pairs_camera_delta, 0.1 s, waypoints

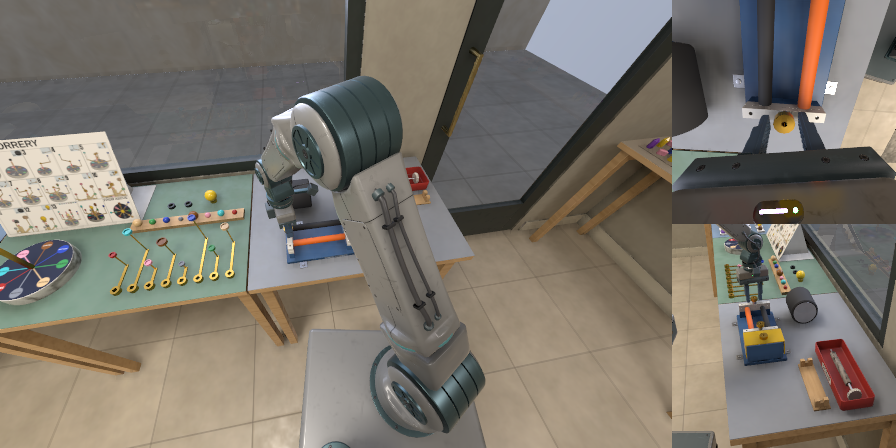R -146 13 759, 0 62 79, 32 74 -58, 37. Base. Camera 695, 0 -62 -79

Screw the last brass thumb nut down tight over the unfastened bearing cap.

position x=+0 y=+0 z=+0 rotation rx=+0.1 ry=-34.1 rz=-43.3 | base forward=+0 left=+0 turn_left=+0.0
